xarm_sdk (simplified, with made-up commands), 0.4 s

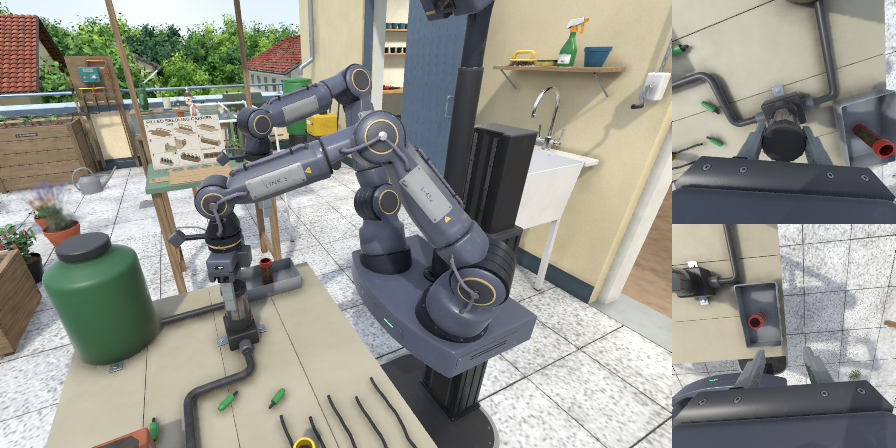R 388 -243 1023, 0 0 -100, 0 -100 0, 54. L 520 -24 935, 0 1 -100, -39 -92 -1, 51. Base. Camera 563 584 1386, -38 -81 -45, -90 43 -1
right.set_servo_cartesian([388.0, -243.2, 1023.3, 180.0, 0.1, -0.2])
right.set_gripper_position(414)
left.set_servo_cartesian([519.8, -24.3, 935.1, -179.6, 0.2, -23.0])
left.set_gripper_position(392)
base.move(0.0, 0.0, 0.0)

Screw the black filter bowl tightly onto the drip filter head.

right.set_servo_cartesian([387.9, -243.3, 1023.3, 179.9, 0.1, -0.2])
left.set_servo_cartesian([519.8, -24.9, 935.3, -180.1, 0.0, -34.4])
left.set_gripper_position(300)
base.move(-0.1, 0.1, 0.0)
